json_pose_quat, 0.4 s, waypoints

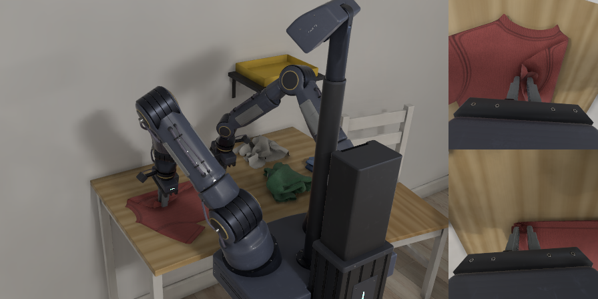R 561 -42 25, 23 0 -97, -97 -1 -23, 16. L 491 222 27, 22 0 -97, 97 1 22, 16. Base. Camera -842 782 985, 76 -45 -47, -51 -86 2
{"right": {"position": [0.561, -0.042, 0.025], "rotation": [0.080, -0.705, 0.700, -0.080], "gripper": 0.016}, "left": {"position": [0.491, 0.222, 0.027], "rotation": [0.079, 0.699, 0.706, 0.081], "gripper": 0.016}, "base": [0.000, 0.000, 0.000]}

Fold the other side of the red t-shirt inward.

{"right": {"position": [0.513, -0.042, 0.024], "rotation": [0.006, -0.711, 0.704, -0.003]}, "left": {"position": [0.443, 0.221, 0.025], "rotation": [0.005, 0.704, 0.710, 0.005]}}
